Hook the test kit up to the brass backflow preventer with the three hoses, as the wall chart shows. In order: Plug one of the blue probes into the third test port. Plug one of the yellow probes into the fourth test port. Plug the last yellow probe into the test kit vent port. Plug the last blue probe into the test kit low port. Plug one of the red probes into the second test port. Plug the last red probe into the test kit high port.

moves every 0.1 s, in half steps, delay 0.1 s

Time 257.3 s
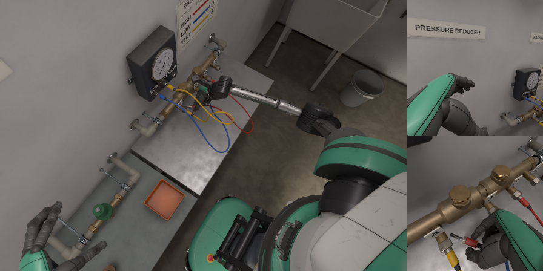C566 R507716379459585467498536593006t515532624i515561626m507544574r490540566l479539559e608666340 L449625252522565573571541442096t515512623i521394624m504394625r487393622l472396602e495659151

R500498500t500503500i501495500
Rt500503500i501495500
Rt500504500i501495500
Rt500502500i500497499
Rt501506498i501493497m500500499r500500499l500500499
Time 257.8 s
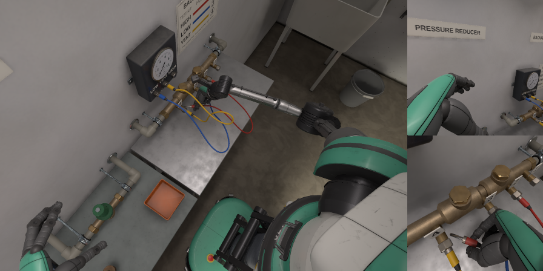C566 R507716379459585467498536593002t515534625i516557626m507544574r490540566l479539559e608666340 L449625252522565573571541442096t515512623i521394624m504394625r487393622l472396602e495659151

Rt501511496i502489495m500500497r500500497l500500497
Rt501512496i502489496
Rt501512496i502489496m500500497r500500497
Ri501492497m500500497r500500497l501501498
Rt501508498i501491497m500500497l501501498
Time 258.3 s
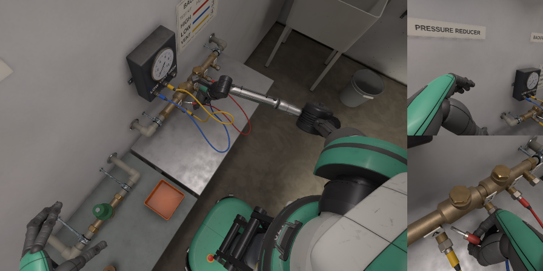C566 R507716379459585467498536593000t515540623i518550624m507544570r490540562l479539556e608666340 L449625252522565573571541442096t515512623i521394624m504394625r487393622l472396602e495659151

Rt500504499i500495498m500500497r500500497l501501498
Rt500498502i499502502m500500506r500500505l500499505
Rt500501502i499505502
Rt500502501
Rt500505500l500500501
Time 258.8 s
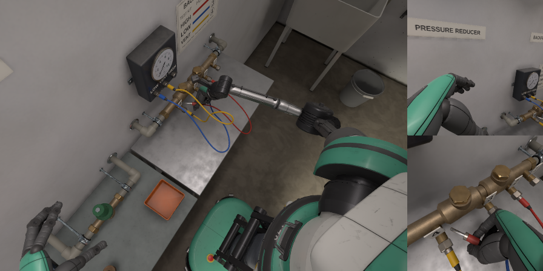C566 R507716379459585467498536593000t515539625i516554626m507544574r490540566l479539560e608666340 L449625252522565573571541442096t515512623i521394624m504394625r487393622l472396602e495659151

Rt500505498i501493498m499500500
Rt501510496i502487496m500500497r500500498l500500498
Rt502514494i503481493r500500497l501500497
Rt502515494i503484494m500500497
Rm500500497r500500497l501501497
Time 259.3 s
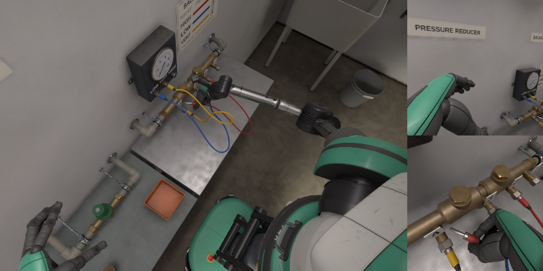C566 R507716379459585467498536593000t515541624i520551626m507544572r490540563l479539557e608666340 L449625252522565573571541442096t515512623i521394624m504394625r487393622l472396602e495659151

Rm500500497r500500497
Rm500500497l500500498
Rm500500497r500500497l500500498
Rt502515494m500500497l500500498
Rm500500497r500501497l500501498
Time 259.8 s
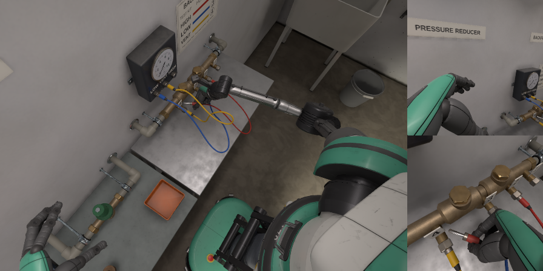C566 R507716379459585467498536593000t515542624i519551626m506544567r490540559l479540554e608666340 L449625252522565573571541442096t515512623i521394624m504394625r487393622l472396602e495659151

Rt502514495m500500497r500500498
R503498499503504507500t501507498i500493498m500500499r500500499
R506496499507506512500t500499500i500500499m500500502r500499501l500499501
R504496498507504512500t500499500i500501500
R501498498503502507500t500499499i500501499r500500501
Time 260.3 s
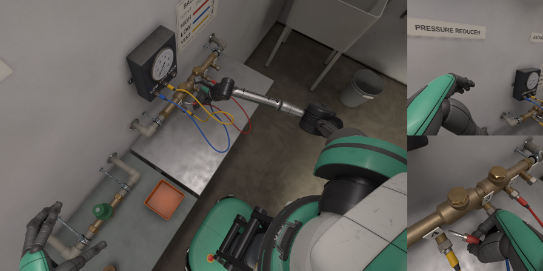C566 R507716379453583471499533595000t515538625i519552626m506544566r491540559l479540553e611667340 L449625252522565573571541442096t515512623i521394624m504394625r487393622l472396602e495659151

Rt501500499i500502499
Rt501499499i500505499
Rt501492500i499516500m500500503r500500503l500500502
Rt500490501i497514500m500500505l500500503
Ri497509500m500500505r500499503l500500503
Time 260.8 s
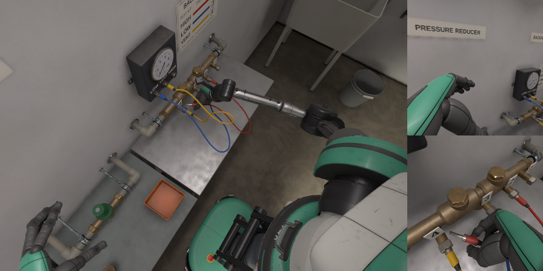C566 R507716379452583471499532595007t516532624i518564626m506544570r491540561l478539555e612667339 L449625252522565573571541442096t515512623i521394624m504394625r487393622l472396602e495659151

Rm500500504r500500502l500500503
Ri499500500r500500502
Rm500500502
Rr500500502l501500502
Ri499499500
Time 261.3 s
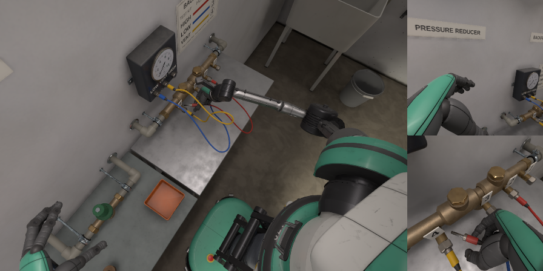C566 R507716379452583471499532595012t515528625i516566625m506544574r491540564l478539558e612667339 L449625252522565573571541442096t515512623i521394624m504394625r487393622l472396602e495659151

hold
Rr499501501
hold
R501498503501500503500
R500496507500500504500
R500494507500502504500
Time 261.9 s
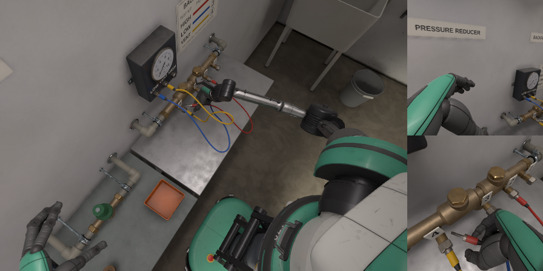C566 R507716380451582471499532595012t515527625i515566625m506544574r490540566l479539560e612667339 L449625252522565573571541442096t515512623i521394624m504394625r487393622l472396602e495659151

R500494507501502506500
R500496504500500504500
hold
hold
hold
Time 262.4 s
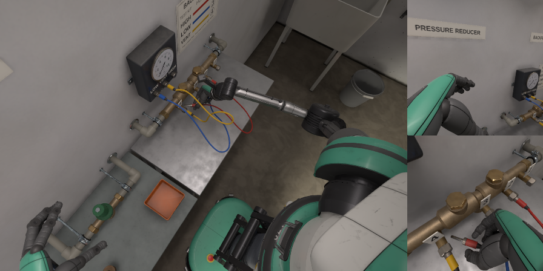C566 R507715381448581471498533594012t515527625i515566625m506544574r490540566l479539560e613666339 L449625252522565573571541442096t515512623i521394624m504394625r487393622l472396602e495659151

R500500500t500505500i501495500
Rt500506500
Ri501495500
Rt500505500i500495500
Rt500505500i500495500
Rt500501499i500499499
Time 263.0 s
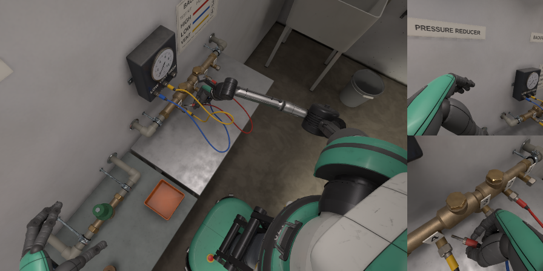C566 R507715381448581471498533594004t515533625i516560626m506544574r490540566l479539560e613667339 L449625252522565573571541442096t515512623i521394624m504394625r487393622l472396602e495659151

Rt500506498i501494498m500500499l500500499
Rt501511496i502490496m500500497r500500497l500500497
Rt501514496i502487496
Rt501513496m500500497r500500497
Rm500500497r500500497l501501498
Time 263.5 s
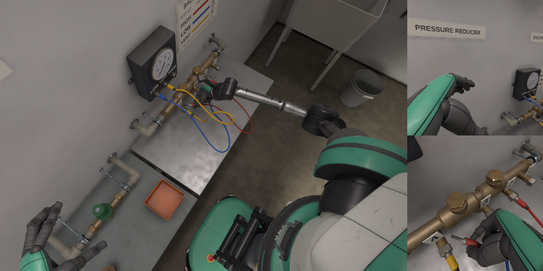C566 R507715381448581471498533594001t515535624i516559625m506544572r490540563l479539557e613667339 L449625252522565573571541442096t515512623i521394624m504394625r487393622l472396602e495659151

Rm500500497l501501498
Rm500500497r500500497l501501498
Rm500500497r500501497l500500498
hold
Rm500500497r500501497l500500498
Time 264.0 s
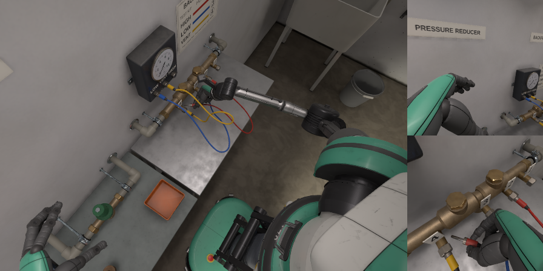C566 R507715381448581471498533594002t515535624i516559625m507544567r490541559l479540554e613667339 L449625252522565573571541442096t515512623i521394624m504394625r487393622l472396602e495659151

hold
Rm500500497r500501498l500501498
hold
R502498501t501514495i502486495m500501498r500501499
R506492499499504502500t501515495i502485494r500501499l500501499
R509480496498508503500
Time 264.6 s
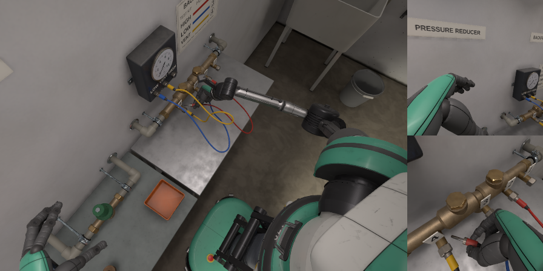C566 R507714381448581471498533594002t515535624i516559625m507545563r490542556l478541552e613666339 L449625252522565573571541442096t515512623i521394624m504394625r487393622l472396602e495659151

R513468494497512505500
R517456492494516506500
R518444490491520506500
R515436491491524504500
R508432491490528501500
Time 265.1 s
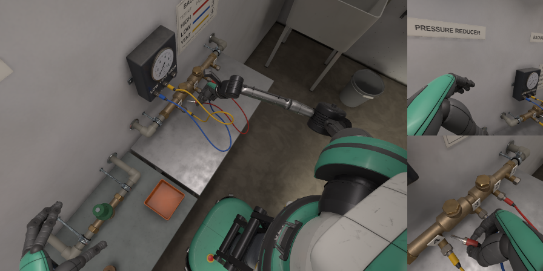C566 R511703379440576475510538592002t515535624i516559625m507545563r490542556l478542551e619664340 L449625252522565573571541442096t515512623i521394624m504394625r487393622l472396602e495659151

R501430491488530500500e485490512
R494430491489528498500
R489432491491526499500
R483434489491526499500
R479440492491524499500
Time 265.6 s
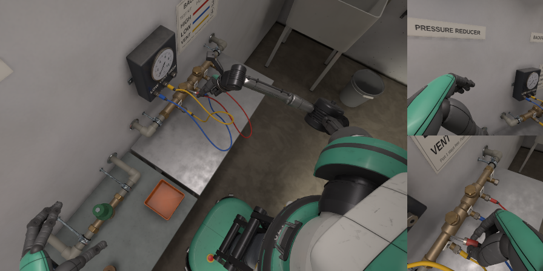C566 R510685377435574485533546583002t514535624i516559625m507545563r490542556l478542551e611663342 L449625252522565573571541442096t515512623i521394624m504394625r487393622l472396602e494659151

R473450497491520499500
R473462502493518500500
R475474503496514500500
R478484505497508501500
R485492505499506502500
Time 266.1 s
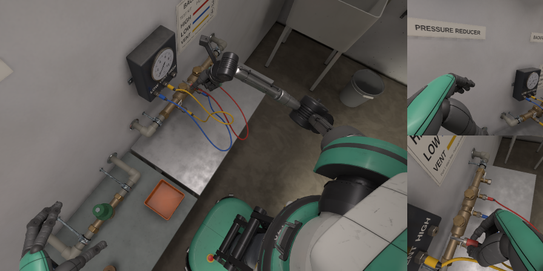C566 R503675377433574491546551573002t514535624i516559625m507545563r490542556l478542551e599662344 L449625252522565573571541442096t515512623i521394624m504394625r487393622l472396602e494659151

R492496502
hold
Rt504515495
hold
hold
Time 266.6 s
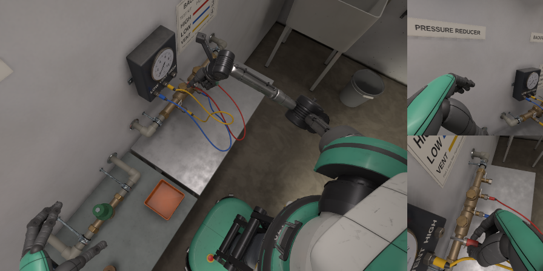C566 R502674378432573492547551572002t514535624i516559625m507545563r490542556l478542551e597662343 L449625252522565573571541442096t515512623i521394624m504394625r487393622l472396602e494659151

hold
hold
R499500502
R495500504
R492500505
R491498506
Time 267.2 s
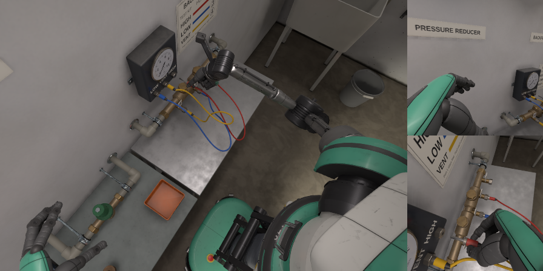C566 R501674378432573492547551572002t515535624i516559625m507545563r490542556l478542551e597662343 L449625252522565573571541442096t515512623i521394624m504394625r487393622l472396602e494659151

R491498506
R491500506
R491500506
R491498506
R491498506
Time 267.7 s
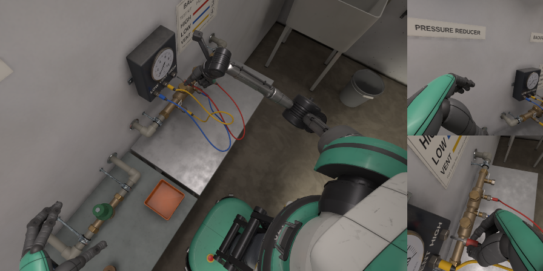C566 R499674380432573492547551572002t515535624i516559625m507545563r490542556l478542551e594661344 L449625252522565573571541442096t515512623i521394624m504394625r487393622l472396602e494659151

R490500505
R490498505
R490494505
R492494505
R493496503
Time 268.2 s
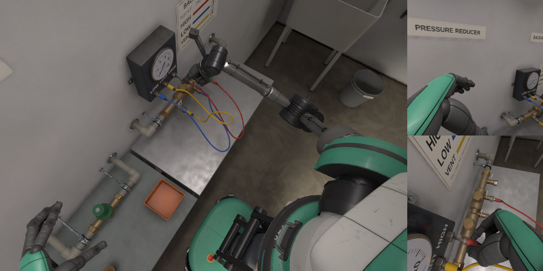C566 R496673382433573492547551572002t515535624i516559625m507545563r490542556l478542551e591661344 L449625252522565573571541442096t515512623i521394624m504394625r487393622l472396602e494659151

R494498501
R497498501
hold
hold
R497500501502500504500t503520492i504479491
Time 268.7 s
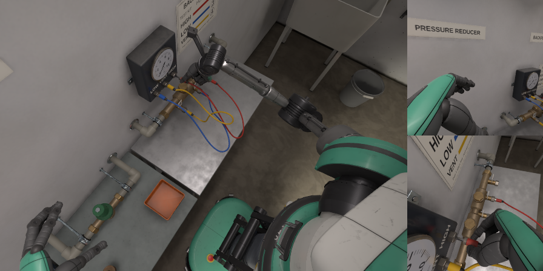C566 R496673382433573492547551572002t515535624i516559625m507545563r490542556l478542551e590660344 L449625252522565573571541442096t515512623i521394624m504394625r487393622l472396602e494659151

R494502501503500507500t503522491i504477490
R489502502t504522491
R485500505i503476489
R482498505502500501500
R483498504
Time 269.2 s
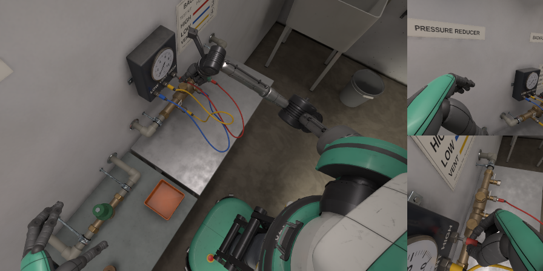C566 R494674383431572493546551572001t515536624i516559625m507545563r490542556l478542551e590661343 L449625252522565573571541442096t515512623i521394624m504394625r487393622l472396602e495659151

hold
R493498503501500503500
hold
R493500500
hold
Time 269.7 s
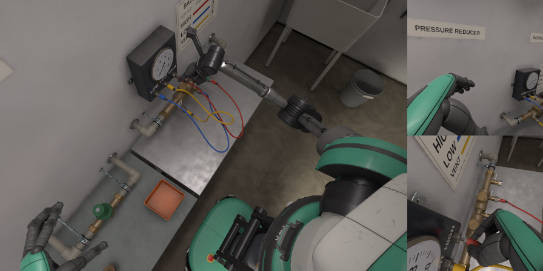C566 R493674383430571494546551572001t515537624i516559625m507545563r490542556l478542551e589661343 L449625252522565573571541442096t515512623i521394624m504394625r487393622l472396602e494659151

hold
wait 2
R496498502500500500500t503513496i503485495
R498498503t500502499i500497499
Rt500499500i500501500
R497500501t500499500i500501500
